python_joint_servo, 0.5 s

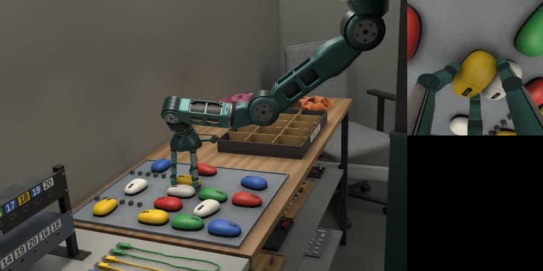R joints -39 46 53 -34 -108 -79, 515 291 44, -3 9 -100, -34 93 10, 66, tips 0 -34 160, 39 23 164, -38 22 164. Torso joints 652. Base. Camera -644 1290 701, 69 -65 -32, -70 -71 -7
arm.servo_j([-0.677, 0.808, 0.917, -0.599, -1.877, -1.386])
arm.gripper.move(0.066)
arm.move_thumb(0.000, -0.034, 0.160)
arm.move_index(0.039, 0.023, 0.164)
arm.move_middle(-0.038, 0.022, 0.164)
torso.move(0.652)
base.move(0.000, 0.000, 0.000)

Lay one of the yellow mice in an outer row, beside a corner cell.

arm.servo_j([-0.676, 0.818, 1.010, -0.618, -1.961, -1.448])
arm.gripper.move(0.051)
arm.move_thumb(0.000, -0.028, 0.159)
arm.move_index(0.035, 0.022, 0.164)
arm.move_middle(-0.031, 0.019, 0.164)
